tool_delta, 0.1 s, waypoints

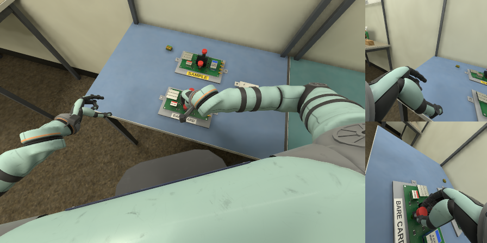R 25 547 298, 0 100 -2, -40 2 92, 16, tips 13 26 104, 20 55 105, 5 54 105. L -267 478 259, 65 65 40, 53 0 -85, 42, tips 13 -2 104, 13 -77 105, 5 -36 62. Base. Head -14 63. Camera 609, 2 92 39, 100 -2 0

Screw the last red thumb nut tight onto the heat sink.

R500500500498499554485t503515495i499491497m500493497 L500500500500500500499t500501500i500500500m500500500 B500500500 E501498
